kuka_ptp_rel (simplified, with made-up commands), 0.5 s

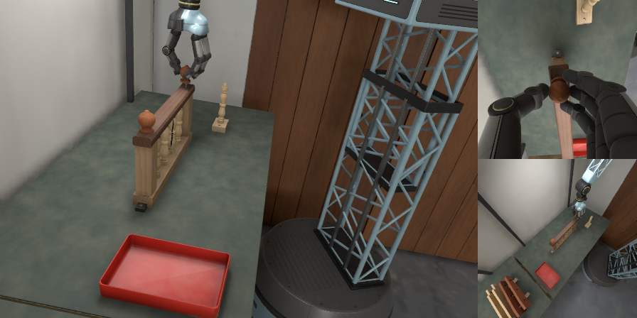R joints 49 61 42 116 -75 37 -103, 609 -140 250, 0 1 -100, -86 52 0, 31, tips 0 -25 176, 30 17 176, 0 30 179, -30 17 176. Torso joints 809. Camera 772 954 571, -28 -83 -49, -96 25 13

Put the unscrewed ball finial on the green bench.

PTP_REL {A1 0.27, A2 -0.64, A3 0.46, A4 0.29, A5 0.73, A6 0.26, A7 -0.45}
GRIP(16.8)
SET_thumb({thumb_x 0.0, thumb_y -2.5, thumb_z 0.6})
SET_middle({middle_x 0.0, middle_y 1.5, middle_z 0.0})
